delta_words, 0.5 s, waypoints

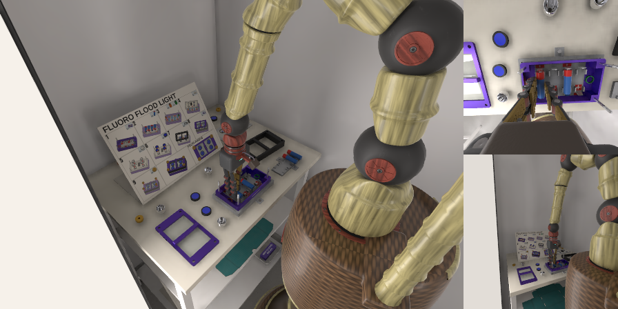R 10 719 648, 1 100 -1, 67 0 74, 17. Base. Camera 775, 0 66 75, 100 0 0

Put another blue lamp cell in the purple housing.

R right 2 down 5 near 1 ccw 1 close 7
